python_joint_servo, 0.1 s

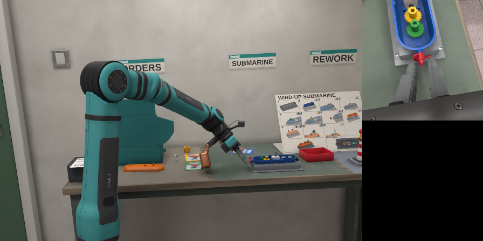R joints 59 4 114 -44 50 -112, 300 -630 842, -29 -54 -79, -95 27 17, 18. Base. Camera -933 0 1310, 94 -27 -20, -29 -96 -5
arm.servo_j([1.032, 0.061, 1.984, -0.760, 0.874, -1.948])
arm.gripper.move(0.018)
base.move(0.000, 0.000, 0.000)

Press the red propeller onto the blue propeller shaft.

pass
